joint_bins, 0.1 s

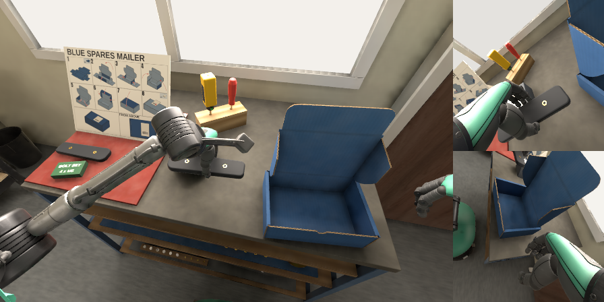R joints 22 111 -39 117 123 -41 -49, 364 -394 897, -13 -12 -98, 66 73 -18, 42, tips 15 18 124, 21 75 126, 4 75 125, -12 76 122, -28 77 109. L joints 36 36 -43 129 20 -97 54, 445 104 902, 0 0 -100, -100 0 0, 47, tips 15 -15 125, 21 -76 126, 4 -78 125, -12 -79 121, -28 -72 109. Torso joints 252. Base. Head 8 41. Camera 133 12 1303, 66 10 -74, 14 -99 -2

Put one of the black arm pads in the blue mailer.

128 128 128 128 128 128 128 112 128 128 128 128 128 128 128 128 128 128 128 128 128 128 128 131 116 117 128 119 119 135 85 128 128 128 128 128 128 128 128 128 128 128 128 128 128 128 128 128 128 128 128 128
